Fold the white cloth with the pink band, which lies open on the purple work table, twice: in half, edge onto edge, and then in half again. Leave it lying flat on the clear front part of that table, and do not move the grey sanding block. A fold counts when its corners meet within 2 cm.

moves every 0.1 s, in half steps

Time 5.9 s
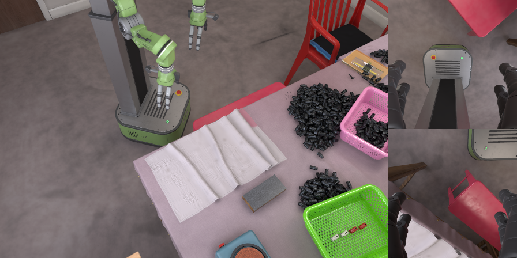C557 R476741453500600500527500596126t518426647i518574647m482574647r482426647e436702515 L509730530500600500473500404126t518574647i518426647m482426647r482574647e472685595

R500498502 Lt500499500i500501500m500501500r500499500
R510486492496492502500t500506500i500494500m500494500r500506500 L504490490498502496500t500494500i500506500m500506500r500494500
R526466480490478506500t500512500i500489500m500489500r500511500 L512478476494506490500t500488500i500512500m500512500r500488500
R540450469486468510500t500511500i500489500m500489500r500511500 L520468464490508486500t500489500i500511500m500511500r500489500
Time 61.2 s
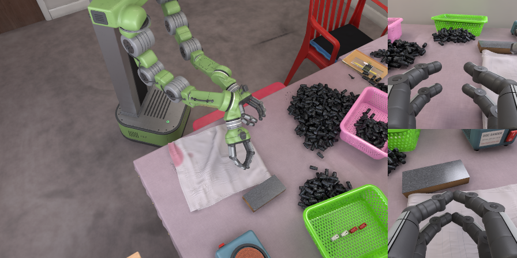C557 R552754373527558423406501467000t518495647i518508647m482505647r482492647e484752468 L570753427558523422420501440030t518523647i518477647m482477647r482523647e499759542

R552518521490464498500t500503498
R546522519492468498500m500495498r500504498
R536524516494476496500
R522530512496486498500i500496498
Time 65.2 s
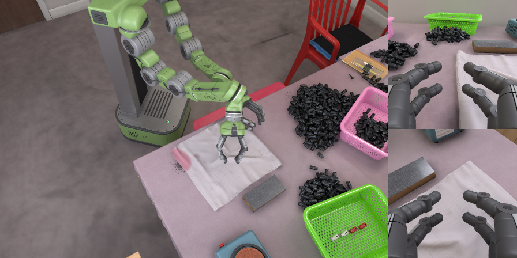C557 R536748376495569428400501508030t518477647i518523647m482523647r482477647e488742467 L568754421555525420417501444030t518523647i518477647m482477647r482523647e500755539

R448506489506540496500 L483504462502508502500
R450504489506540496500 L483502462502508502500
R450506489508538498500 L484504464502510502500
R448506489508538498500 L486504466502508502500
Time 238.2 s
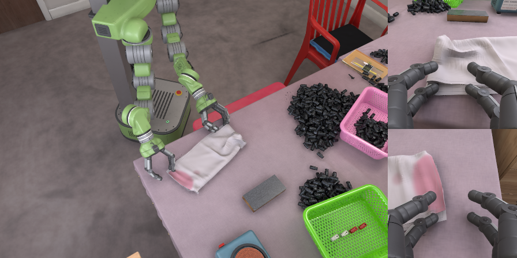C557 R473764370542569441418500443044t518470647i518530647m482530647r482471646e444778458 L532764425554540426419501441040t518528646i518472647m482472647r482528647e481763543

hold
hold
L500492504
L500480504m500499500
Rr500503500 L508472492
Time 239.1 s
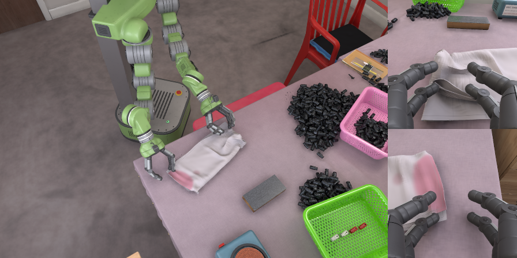C557 R473764370542569441418500443044t518470647i518530647m482530647r482472647e444778458 L537760418554541427419501441040t518528646i518472647m482472647r482528647e484756537

L506518492
L500520502
L498512504
Rr500501500 L496506508
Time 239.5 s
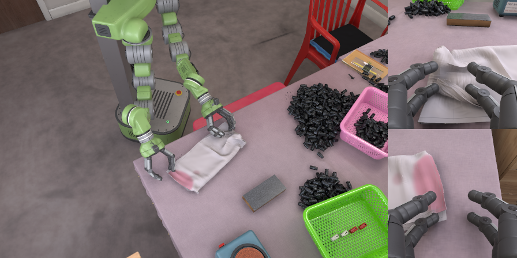C557 R473764370542569441418500443044t518470647i518530647m482530647r482471647e444778458 L537763418554540426419500441040t518528646i518472647m482472647r482528647e485757536

L492502510
Rr500500499 L490502512
L492500512
L492498512
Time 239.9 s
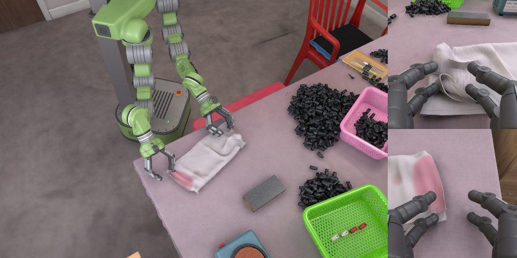C557 R473764370541569441418500443044t518470647i518530647m482530647r482471646e444778458 L536763420554540426419500441040t518528646i518472647m482472647r482528647e484759538

L492500512
Rr500500501 L494498508
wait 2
Rr500499501 L498500502
Lt500502500i500498500m500497500r500502500
L500498504r500503500
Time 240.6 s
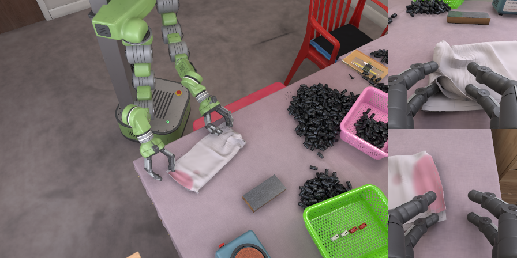C557 R473764370541569441418500443044t518470647i518530647m482530647r482471646e444778458 L535763421554540426419500441041t518528646i518472647m482472647r482528647e483760539

L500498508t500502500i500497500
L502500510t500503500i500496500m500496500r500505500
L502498508i500497500
L502498508t500505500i500496500m500493500r500507500
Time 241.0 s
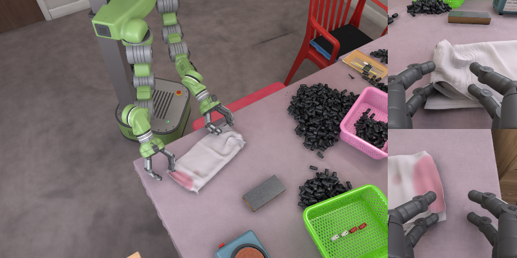C557 R473764370541569441418500443044t518470647i518530647m482530647r482471646e444778458 L535763422554540426419500441048t518532646i518468647m482469647r482533647e483761540

L502500508t500503500i500498500r500505500
L504500508t500505500i500495500m500492499r500508499
Rr500498501 L504498508t500503500i500497500r500505499
L502498510t500505500i500494500m500495499r500507499
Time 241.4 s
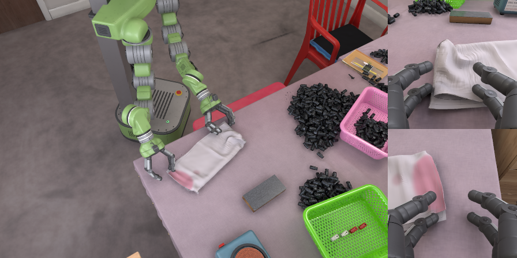C557 R473764370541569441418500443044t518470647i518530647m482530647r482471646e444778458 L536763424554541426419500441056t518536646i518465647m482462646r482539646e484762541

L500498510t500503500i500496500m500498500r500505500
L502498508t500505500i500495500m500497501r500507500
L502498508t500503500m500498501
L502498508t500505500i500495500m500496500r500506500
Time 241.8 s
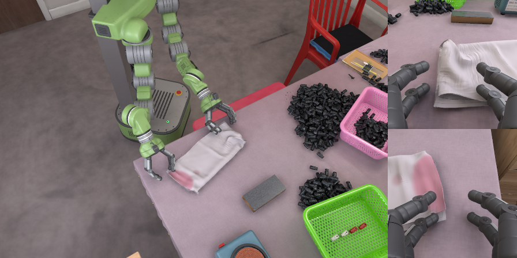C557 R473764370541569441418500443044t518470647i518530647m482530647r482470647e444778458 L537763425554540426419500441067t518542646i518459647m482457647r482546646e484763542

L500500508
L500500506m500498500
Lr500500501
Lr500499501
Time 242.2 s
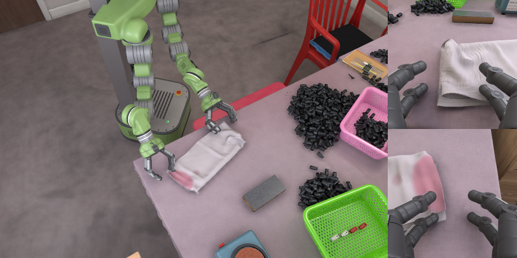C557 R473764370541569441418500443044t518470647i518530647m482530647r482470647e444778458 L537763426554540426419500441073t518545646i518456647m482455647r482550646e484763543

Lr500498501
Rr500497501 L498496502r500497500
L500484500r500496500
L502472498r500496500
Rr500497500 L514468484496500498500
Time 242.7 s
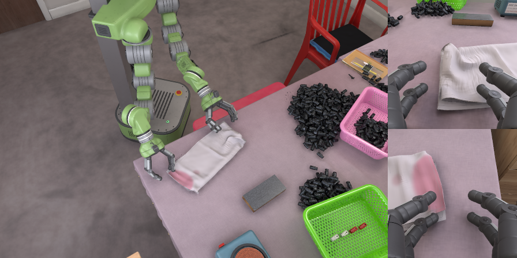C557 R473764370541569441418500443044t518470647i518530647m482530647r482470647e444778458 L537760426554540426419500441073t518545646i518456647m482455647r482546647e484762542

L528474468494498496500
L539484451492496492500
L543492447490496492500
L539502455490498492500
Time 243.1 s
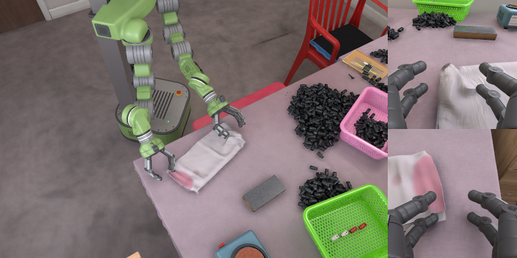C557 R473764370541569441418500443044t518470647i518530647m482530647r482470646e444778458 L544757417557535426421500439073t518545646i518455647m482455647r482545647e488755535

L534510470492498494500
L528516486
L524518500
Rr500497501 L526512510
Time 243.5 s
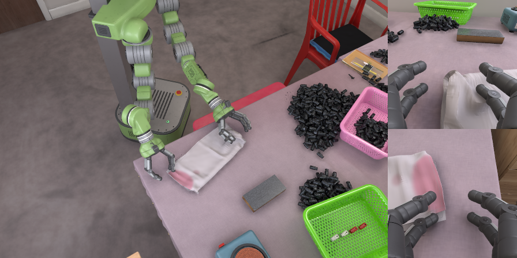C557 R473764370541569441418500443044t518470647i518530647m482530647r482470646e444778458 L551761413559531425421500438073t518545646i518455647m482455647r482545647e490754532

L530508514
L532500514
L532500516
L532498516
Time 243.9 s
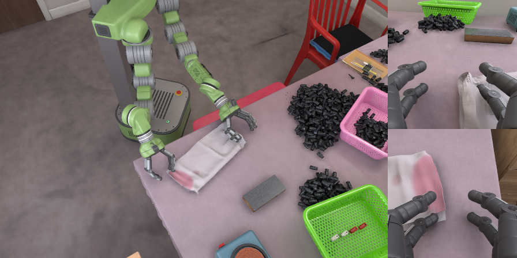C557 R473764370541569441418500443044t518470647i518530647m482530647r482470646e444778458 L557761415559531425421500438073t518545646i518455647m482455647r482545647e494754533

L532500516
L532498514
L532496516
Rr500497502 L528484520
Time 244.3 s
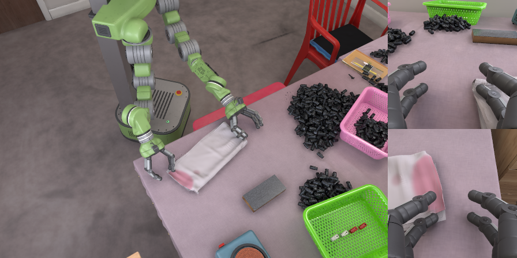C557 R473764370541569441418500443044t518470647i518530647m482530647r482470646e444778458 L564761417559531425421500438073t518545646i518455647m482455647r482545647e497754534

L522468524
L510450526
Rr500497501 L500444524
L496462516
